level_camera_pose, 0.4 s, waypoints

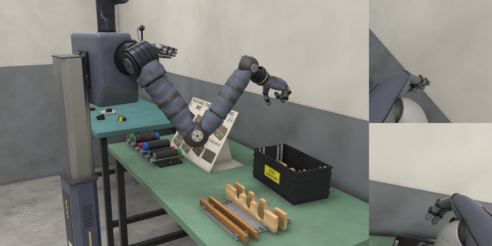R 360 286 1397, 17 90 39, 97 -23 12, 40, tips 15 20 125, 24 74 126, 6 74 125, -10 40 66, -21 39 60. L -64 127 1958, 96 24 -17, -18 1 -98, 96, tips 15 12 123, 21 -106 124, 4 -106 125, -13 -107 122, -28 -104 102. Base. Camera 637, 0 26 97, 100 1 0
R590571599517590539597477512040t500500500i500500500m500500500r500500500l500500500 L484532739596524483482501402096t500500500i500500500m500500500r500500500l500500500 B500500500

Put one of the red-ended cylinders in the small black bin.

R571572611510593536572469561040i500499500m500499500r501500500 L484532740595524482482501402096
